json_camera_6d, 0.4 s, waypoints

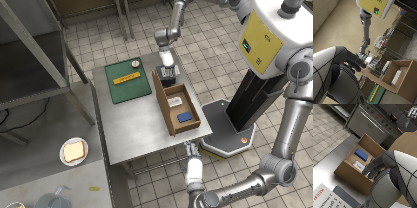R 80 -199 1293, 1 52 85, 29 81 -50, 71, tips 12 8 134, 25 94 135, 6 95 135, -12 95 131. L 133 231 906, -28 -17 94, -20 97 12, 92, tips 10 3 134, 25 -106 135, 6 -106 135, -11 -106 131. Base. Camera 1190, -5 -47 -88
{"right": {"position": [0.080, -0.199, 1.293], "rotation": [0.958, -0.248, 0.142, 0.286, 0.815, -0.504], "gripper": 0.071, "thumb": [0.012, 0.008, 0.134], "index": [0.025, 0.094, 0.135], "middle": [0.006, 0.095, 0.135], "ring": [-0.012, 0.095, 0.131]}, "left": {"position": [0.133, 0.231, 0.906], "rotation": [0.938, 0.157, 0.308, -0.201, 0.972, 0.118], "gripper": 0.092, "thumb": [0.010, 0.003, 0.134], "index": [0.025, -0.106, 0.135], "middle": [0.006, -0.106, 0.135], "ring": [-0.011, -0.106, 0.131]}, "base": [0.000, 0.000, 0.000]}

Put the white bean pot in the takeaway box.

{"right": {"position": [-0.056, -0.273, 1.364], "rotation": [0.949, -0.089, 0.303, 0.237, 0.835, -0.497], "gripper": 0.071, "thumb": [0.011, 0.007, 0.134], "index": [0.025, 0.094, 0.135], "middle": [0.006, 0.095, 0.136], "ring": [-0.012, 0.095, 0.131]}, "left": {"position": [0.132, 0.231, 0.907], "rotation": [0.939, 0.157, 0.307, -0.201, 0.973, 0.117], "gripper": 0.092, "thumb": [0.010, 0.003, 0.134], "index": [0.025, -0.105, 0.135], "middle": [0.006, -0.105, 0.135], "ring": [-0.011, -0.106, 0.131]}, "base": [0.000, 0.000, 0.000]}
